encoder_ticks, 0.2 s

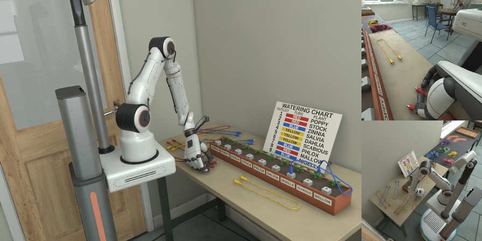R joints -33 39 126 152 -54 53, 432 48 801, 48 -23 -85, -69 -70 -20, 9, tips 25 44 155, 26 86 155, 9 62 105, -14 57 94, -30 55 84. Torso joints 589. Base. Camera -225 -1194 1558, 36 87 -33, 91 -41 -10
1673,2497,3487,3781,1429,2654,9,25,44,155,26,86,155,9,62,105,-14,57,94,-30,55,84,589,0,0,2048

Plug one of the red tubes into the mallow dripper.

1673,2501,3485,3770,1442,2662,4,25,48,155,26,85,157,9,62,105,-14,57,93,-30,56,84,588,0,0,2048
